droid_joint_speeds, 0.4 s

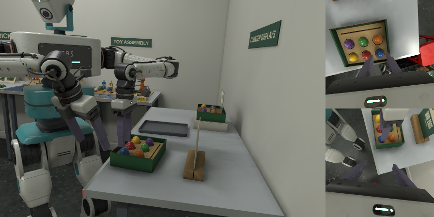R joints 86 32 -86 91 107 -76 -53, 462 -41 921, -14 40 -91, 94 33 0, 100. L joints 84 34 -89 111 84 -89 112, 405 111 870, 0 0 -100, 57 -82 0, 48. Torso joints 337. Base. Camera 1097 -320 1200, -73 65 -24, 65 76 5

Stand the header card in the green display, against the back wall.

[0.00, -0.01, 0.00, -0.02, 0.00, -0.01, -0.02, 0.22, 0.12, 0.15, 0.09, -0.15, 0.15, -0.10, -0.93, 0.69, 0.000, 0.000, 0.000, 0.000]
